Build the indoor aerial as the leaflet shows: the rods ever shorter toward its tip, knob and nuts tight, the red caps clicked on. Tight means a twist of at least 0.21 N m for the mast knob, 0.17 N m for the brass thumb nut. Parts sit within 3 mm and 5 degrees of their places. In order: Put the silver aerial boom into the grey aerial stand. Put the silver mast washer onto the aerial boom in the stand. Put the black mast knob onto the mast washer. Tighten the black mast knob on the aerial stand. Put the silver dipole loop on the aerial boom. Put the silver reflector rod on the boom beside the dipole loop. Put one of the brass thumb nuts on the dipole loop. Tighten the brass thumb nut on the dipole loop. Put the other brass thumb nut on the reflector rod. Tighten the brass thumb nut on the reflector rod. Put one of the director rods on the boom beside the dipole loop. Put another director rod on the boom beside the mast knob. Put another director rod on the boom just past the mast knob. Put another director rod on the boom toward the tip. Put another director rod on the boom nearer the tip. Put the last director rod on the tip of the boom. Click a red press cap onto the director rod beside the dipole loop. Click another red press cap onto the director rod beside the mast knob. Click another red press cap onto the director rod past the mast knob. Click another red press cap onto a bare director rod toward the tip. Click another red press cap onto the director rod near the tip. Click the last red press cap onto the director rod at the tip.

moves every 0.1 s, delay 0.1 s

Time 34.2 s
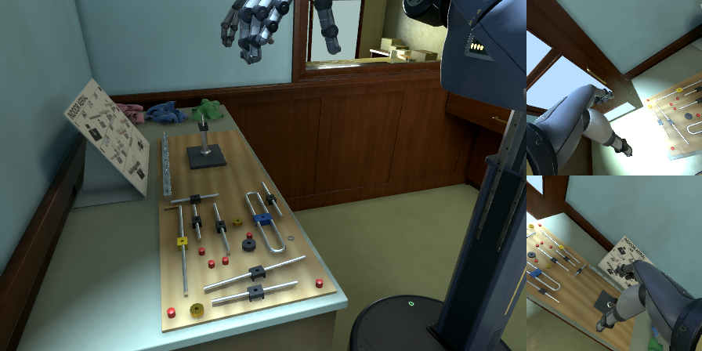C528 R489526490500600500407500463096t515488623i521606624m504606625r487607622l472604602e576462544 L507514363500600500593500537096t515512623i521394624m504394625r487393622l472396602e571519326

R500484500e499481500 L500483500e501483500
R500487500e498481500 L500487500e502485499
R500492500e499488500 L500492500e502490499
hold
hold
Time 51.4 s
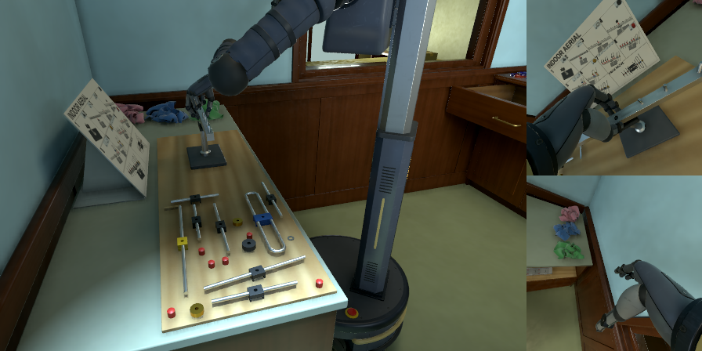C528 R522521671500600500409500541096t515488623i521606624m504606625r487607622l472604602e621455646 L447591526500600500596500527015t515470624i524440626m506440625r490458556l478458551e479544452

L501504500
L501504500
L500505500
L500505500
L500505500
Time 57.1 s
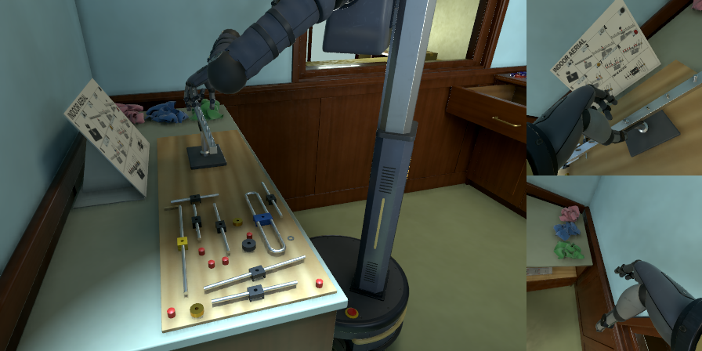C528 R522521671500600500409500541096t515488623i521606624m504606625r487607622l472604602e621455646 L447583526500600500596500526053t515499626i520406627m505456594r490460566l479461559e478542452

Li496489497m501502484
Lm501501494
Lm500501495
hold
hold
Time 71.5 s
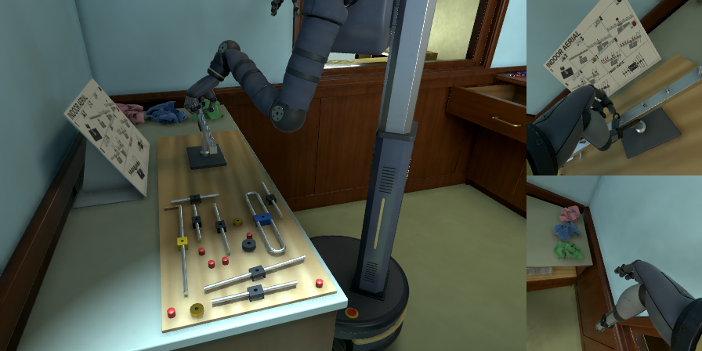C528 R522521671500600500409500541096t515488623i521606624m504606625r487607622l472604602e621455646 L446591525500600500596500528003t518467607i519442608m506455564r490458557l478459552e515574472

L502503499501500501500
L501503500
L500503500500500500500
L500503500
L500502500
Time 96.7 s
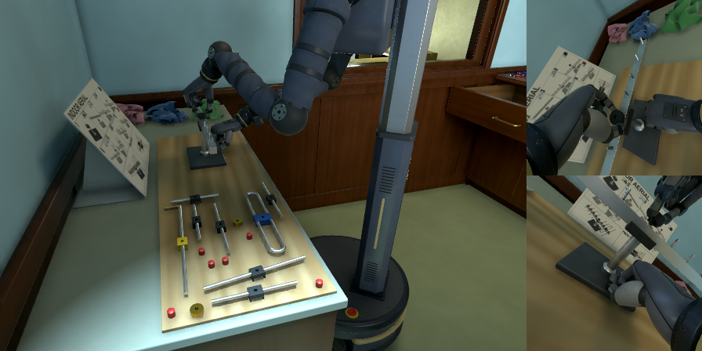C528 R454629536466594489410465474000t534567599i520542563m505540564r490537558l478537555e560574586 L447590526500600498574499433013t516472624i515431625m507456567r491460559l479460554e509566450

L498501500502554499500t499491498i502512498m500500497l500499498e469472476
L498501499502554499500t500489497i502513497
L498501500502555499500t500488496i502515496m500499498r500499499l500499499e467480505
L497501500501555499500t501488497l500499499
L498501500501555499500i503514496r500499499
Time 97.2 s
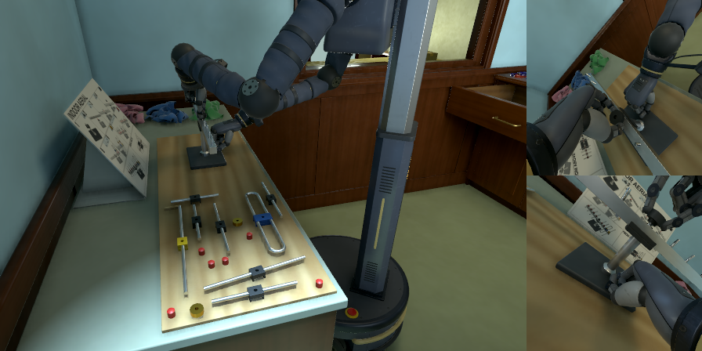C528 R454629536466594489410465474000t534567599i520542563m505540564r490537558l478537555e560574586 L447590526500600499479499402013t515472624i515433625m507455563r490459557l478459552e491553447

L498501500501542499500t500494499i501507499
L498501500501520499500t500499500i500499500m500501501r500501500l500501501
L498501500500493499500t500501500i500498500r500501501
L498501499500466500500t500502500i500496500
Rt500495505 L498502499500450500500t500502499i500496500e532514473
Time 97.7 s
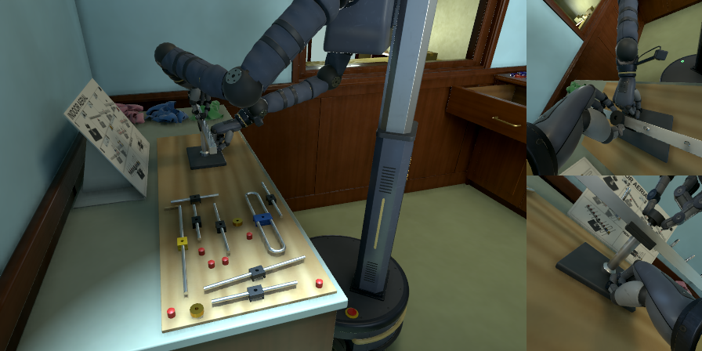C528 R454629536466594489410465474000t534567599i520542563m505540564r490537558l478537555e560574586 L447590526500600500465500406017t515475624i515430625m507456564r490459557l478460552e488552449

L498501499500446500500t501502500i500497500
L497501500500445500500t500503500m500500501r500500501l501500501e534516486
L497501501500445500500i500499500m500500505r500500503l501501504
L498501501500445500500t500503500i500499500m500500506r500501503e533526514
L497501500500445501500m500500506l500500503
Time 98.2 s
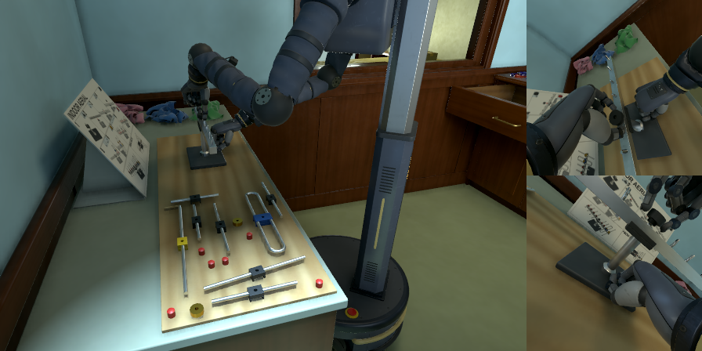C528 R454629536466594489410465474000t534567599i520542563m505540564r490537558l478537555e560574586 L447590526501600500562499422022t515479624i515427625m507456568r490460560l479461556e506562445

L497501500499445501500t500496500i500504500m500500506r500500506l500500504
L496501500499445501500
L497500500499457501500
L497501500499479500500t500497500i500499500
Lt500497500
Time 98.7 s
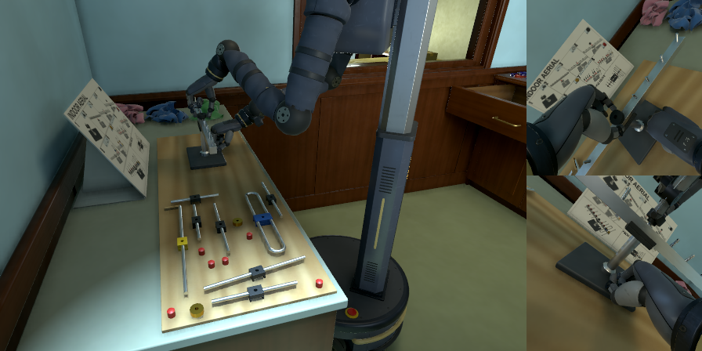C528 R454629536466594489410465474000t534567599i520542563m505540564r490537558l478537555e560574586 L447589526501600500600500491017t515475624i515429625m507457574r490460566l479461559e516573465

Lt500501500i500501500
L498501499500512500500t500497499i501506499m500500499r500500499l500500499
Rt499494505 L497501500500534500500t500492498i501511498m500500497r500500497l500500498
L497502499500549500500t501486496i502516496l501500497
L497501498501554500500i501514497m500500497r500500497
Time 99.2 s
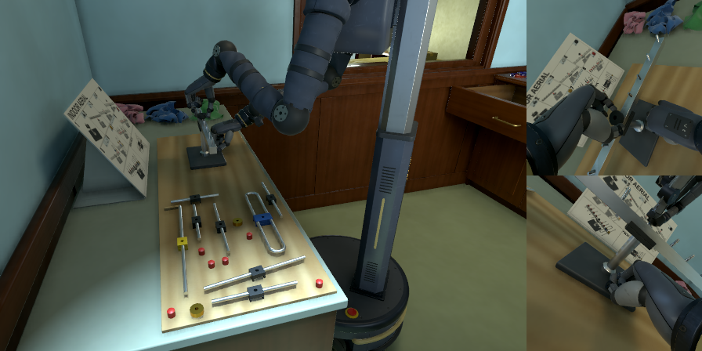C528 R454629536466594489410465474000t534567599i520542563m505540564r490537558l478537555e560574586 L447590527500600499586499450014t516473624i515432625m507457572r490460564l479461558e512568453

L497501498501555499500t500486497i502513497m500500497r500500497l501499498
L497501498501555499500t499487497m500500497r500500497l500500498e468470476
L496501499501554499500m500500497r500500497l500500498
L496501499502554499500m500500497r500500497l500500498
Rt500494506 L496501499502555499500e467486519
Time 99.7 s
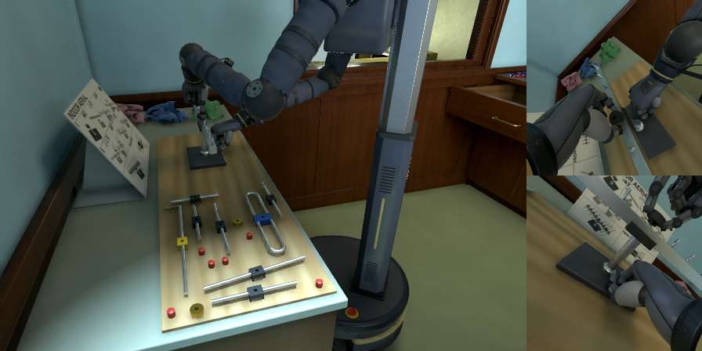C528 R454629536466594489410465474000t534567599i520542563m505540564r490537558l478537555e560574586 L447590526500600499490499400013t517472624i516432625m507456566r490460559l479460554e494553443

L497501500501555499500m500500497r500499498l500499498e468489529
L497501501501543499500t499494498i501507498m500500499r500500499l500500499
L497501501501521499500t500501500i500501500m500500501r500500501l500500501
L497501501500493500500t500501500i500498500m500500502
L498501500500467500500t500502500i500497500
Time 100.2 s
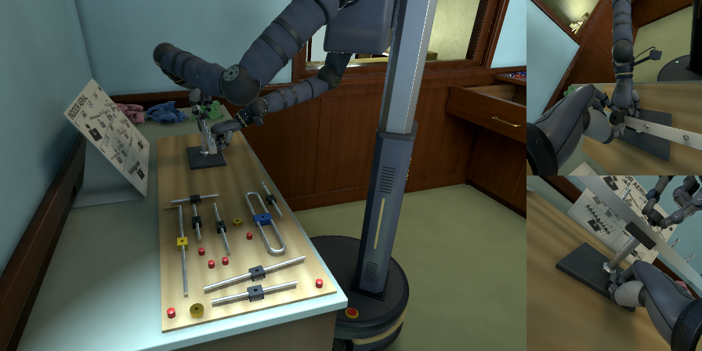C528 R454629536466594489410465474000t534567599i520542563m505540564r490537558l478537555e560574586 L447590526500600500457500410017t517475624i516431625m507456566r490460559l478460554e485550451

L498502499500451500500t500502500i500496500
L498502499500446500500t500502500
L498501500500446500500t499503500m500500502r500500502l500500501e532515485
L498501501500446500500t499503500i500499500m500500505r500501503l500500502
L498501501500445500500t498503500i499499500m499500506l500500503e532527513
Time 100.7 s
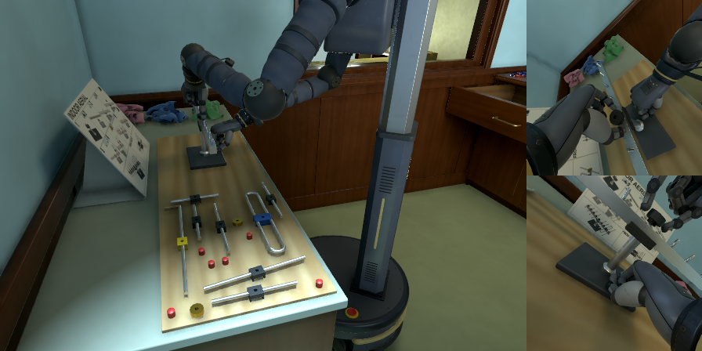C528 R454629536466594489410465474000t534567599i520542563m505540564r490537558l478537555e560574586 L447590526501600500545499411021t517478624i516428625m507457569r491460561l478460555e501557441

L497501500500445500500r500500502l500500502
L497502500500445500500t499496500i500504500m500500503r499499504l501501504
L497502500499445500500i500504500m500500502
Rt499493505 L498501500498458500500i500504500
L498501500499480500500t500497500i500504500r500500501
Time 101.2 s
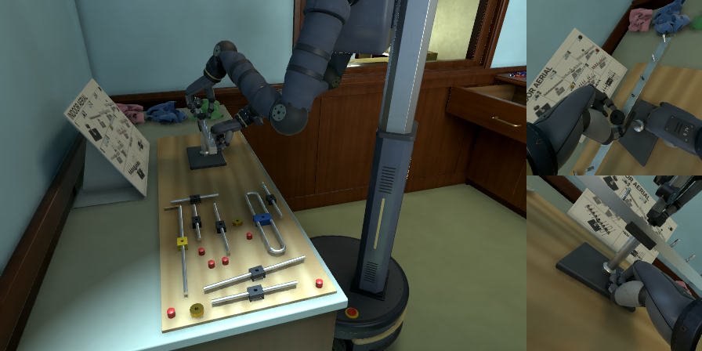C528 R454629536466593489410465474000t534567599i520542563m505540564r490537558l478537555e560574586 L447589526500600501599500489017t515475624i515430625m506457574r490460566l479461560e514572461

L498502500499495500500t500497500i500504500
Rt499494506 Li500501500
Li500503499l500500499
Lt500493498i501510497m500500497r500500498l500500498
Lt501487497i502515496r500500497l500500497
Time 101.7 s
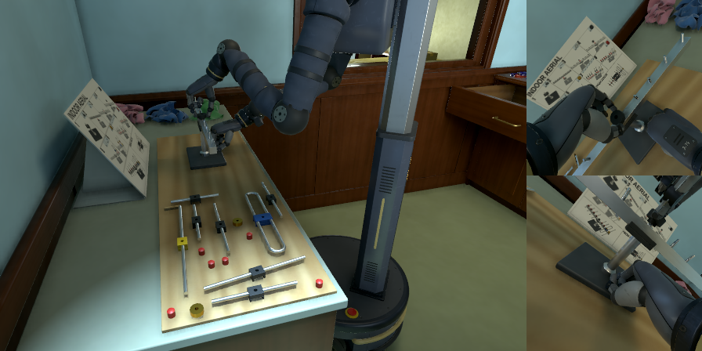C528 R454629536466594489410465474000t534567599i520542563m505540564r490537558l478537555e560574586 L447589526500600500600500491014t515473624i515432625m506457574r490460566l479461559e515572463

L496503499i502515496m500500497r500500497
L496504499t501487497i502515496m500500497r500500497l501499497
Lm500500497r500500497
Lt501486496m500500497r500500497l501499498
Lm500500497r500500497l500500498
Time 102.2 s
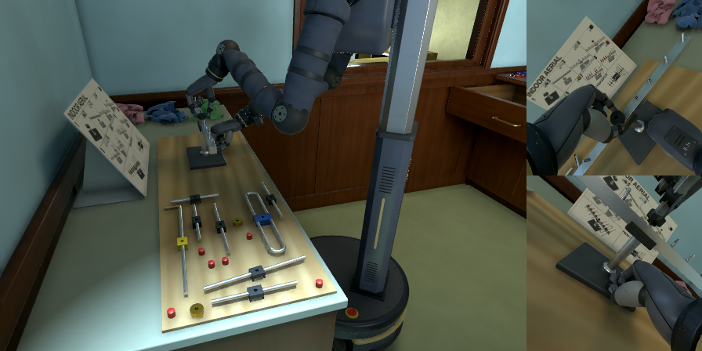C528 R454629536466594489410465475000t534567599i520542563m505540564r490537558l478537555e560574586 L447590526500600500600500491013t516473624i516434625m506457568r490460560l479460554e514572463

Rt500494505
L497503500500512500500m500500497r500499497l500500498
L497503500500534500500
L497504499500550499500
L497504499500554499500i502513497m500499498r500499499l500499498
Rt500494506 L497503499501555499500
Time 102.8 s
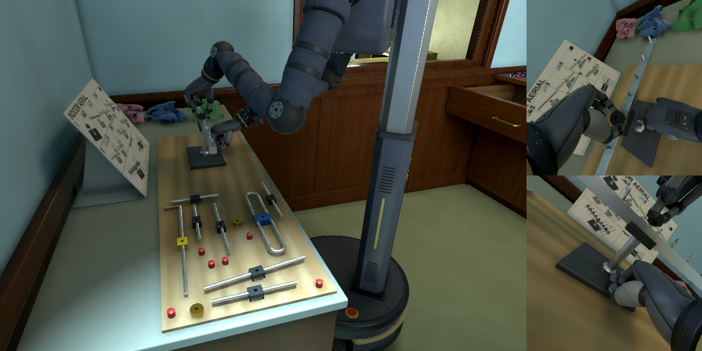C528 R454629536466594489410465475000t534567599i520542563m505540564r490537558l478537555e560574586 L447590526500600499580499440013t516473624i515434625m506456565r490459557l479459552e506563446

L497503499501555499500e470470478
L497503499501555499500t500486496m500499499r499499499
L497503499502555499500
L497503499502555499500e470488520
L497503499501555499500
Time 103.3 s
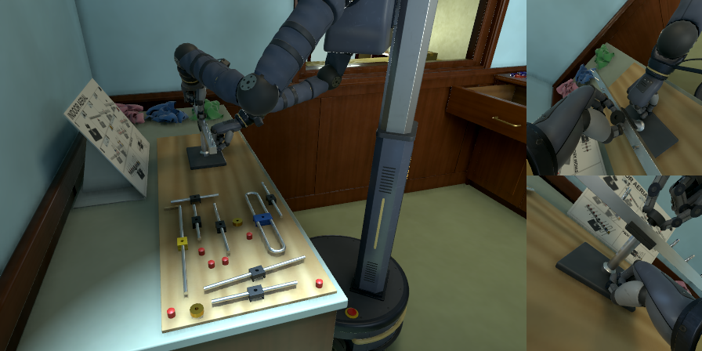C528 R454629536466594489410465475000t534567599i520542563m505540564r490537558l478537555e560574586 L446590526500600500490500401013t516472624i515433625m506455562r490458556l478459551e489551445

Rt499493506 L498503500500543499500t500493498i501507498
L498503500500521499500t500501500i500501500
L499503499500495500500t500502500i500499500
L499503499500472500500t499502500i500497500
L498503499500459500500t500503500i500496500
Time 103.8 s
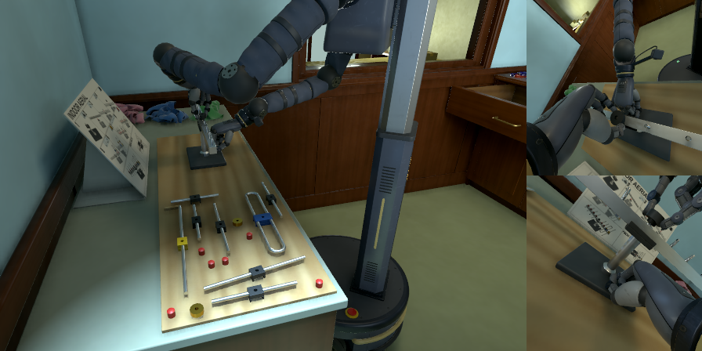C528 R454629536466594489410465475000t534567599i520542563m505540564r490537558l478537555e560574586 L447590526500600500462500408017t516475624i515432625m506455562r490458556l478459551e486550448

L498501499500455500500t500503500i500496500
L498501500500454500500
L497501500500455500500m500500501r500500501l500500501e526513489
L498501500500455500500t500502500i500499500m500501505r500500503l500501504
L498502501500454500500i500499500m500502507r500501504l501503504
